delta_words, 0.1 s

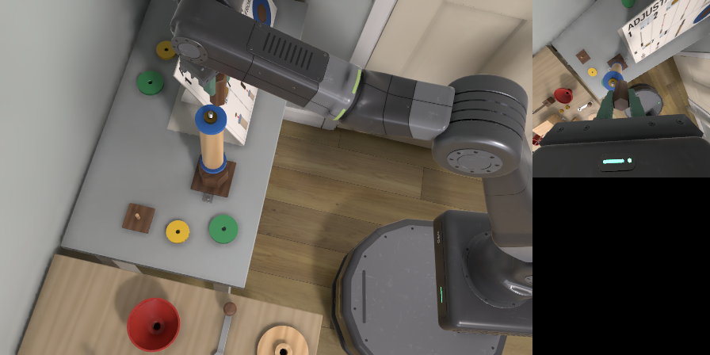R -23 731 438, -1 100 0, 64 0 77, 25. Camera 1132, 8 94 35, 100 -8 0

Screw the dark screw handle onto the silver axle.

R left 4 down 1 near 5 close 25
